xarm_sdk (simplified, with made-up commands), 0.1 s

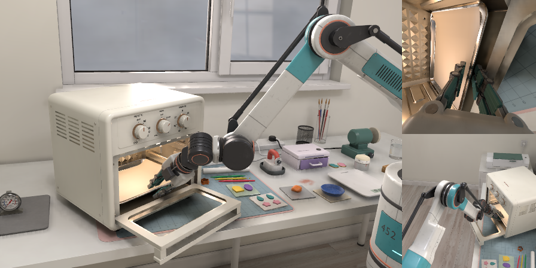R 747 -389 84, 32 -61 -72, -34 64 -69, 24. Camera 1011 652 614, -34 -89 -30, -94 35 4
arm.set_servo_cartesian([747.0, -388.9, 84.0, -136.4, -0.2, -152.5])
arm.set_gripper_position(170)

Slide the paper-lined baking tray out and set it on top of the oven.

arm.set_servo_cartesian([747.1, -389.0, 83.8, -136.4, -0.2, -152.4])
arm.set_gripper_position(0)
